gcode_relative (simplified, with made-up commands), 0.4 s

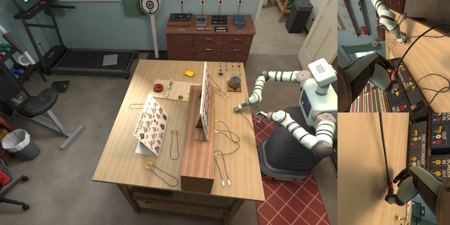R 585 -115 9, 36 -45 -82, 78 62 0, 10, tips 14 24 90, 14 56 92, 5 36 63. L 514 176 215, 69 14 -71, -20 98 0, 2, tips 15 -28 90, 15 -48 92, 5 -37 53. Base. Camera 937 1173 1413, 14 -64 -76, -99 -14 -6

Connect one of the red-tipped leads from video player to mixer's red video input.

T1 G91 G1 X0.1 Y0.1 Z-7.6 A0.0 B0.0 C0.3 S9.7
T2 G91 G1 X0.0 Y0.0 Z0.0 A0.0 B0.0 C0.0 S0.0
